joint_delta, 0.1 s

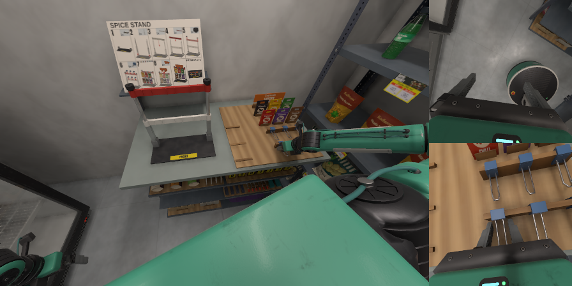R joints 52 102 -92 121 35 -33 71, 403 -576 892, 51 -15 -84, -29 -96 0, 34. L joints 62 86 -103 123 63 -59 46, 343 438 824, 0 0 -100, 0 -100 0, 110. Torso joints 700. Base. Head -26 49. Camera 123 -34 1488, 59 -28 -75, -43 -90 0

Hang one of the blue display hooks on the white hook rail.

R500500501500502499499466 B500500500 E501500
